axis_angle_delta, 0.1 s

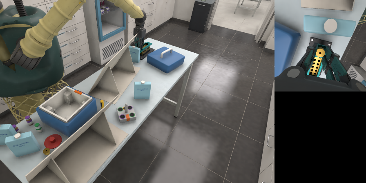R 775 54 917, 1 1 -100, -68 73 0, 24. Base. Camera 480 -1199 1589, 18 73 -67, 98 -20 4

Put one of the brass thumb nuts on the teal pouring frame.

position: 0.0 0.0 0.0; rotation: -0.01 0.02 -1.00 27.0; gripper: 0.0
base: 0.0 0.0 0.0
